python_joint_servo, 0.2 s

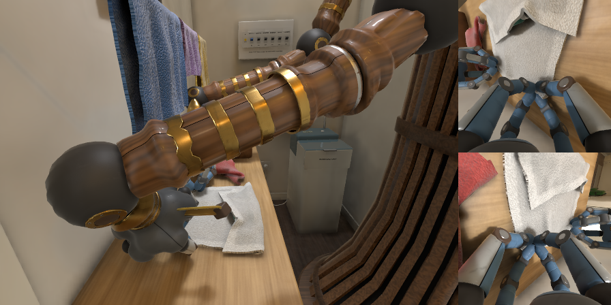R joints -16 20 7 56 41 -74 -46, 648 73 886, -3 67 -74, 72 53 45, 7, tips 0 -15 175, 10 -1 173, 0 12 173, -12 2 174. L joints 18 26 1 48 38 -90 -69, 661 248 886, -2 -67 -74, -72 53 -45, 4, tips 0 14 176, 11 1 173, 0 -9 173, -14 -3 175. Torso joints 667. Base. Camera 534 632 1202, 3 -93 -36, -100 -2 -3
right.servo_j([-0.288, 0.354, 0.117, 0.973, 0.717, -1.287, -0.795])
right.gripper.move(0.007)
right.move_thumb(0.000, -0.015, 0.175)
right.move_index(0.010, -0.001, 0.173)
right.move_middle(0.000, 0.012, 0.173)
right.move_ring(-0.012, 0.002, 0.174)
left.servo_j([0.311, 0.447, 0.022, 0.830, 0.665, -1.577, -1.205])
left.gripper.move(0.004)
left.move_thumb(0.000, 0.014, 0.176)
left.move_index(0.011, 0.001, 0.173)
left.move_middle(0.000, -0.009, 0.173)
left.move_ring(-0.014, -0.003, 0.175)
torso.move(0.667)
base.move(0.000, 0.000, 0.000)

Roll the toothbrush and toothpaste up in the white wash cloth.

right.servo_j([-0.295, 0.315, 0.114, 1.045, 0.716, -1.275, -0.795])
right.gripper.move(0.000)
right.move_thumb(0.000, -0.009, 0.172)
right.move_index(0.005, 0.000, 0.171)
right.move_middle(0.000, 0.005, 0.170)
right.move_ring(-0.004, 0.000, 0.170)
left.servo_j([0.313, 0.399, 0.027, 0.921, 0.676, -1.586, -1.211])
left.gripper.move(0.000)
left.move_thumb(0.000, 0.008, 0.173)
left.move_index(0.004, 0.000, 0.169)
left.move_middle(0.000, -0.003, 0.170)
left.move_ring(-0.003, 0.000, 0.169)
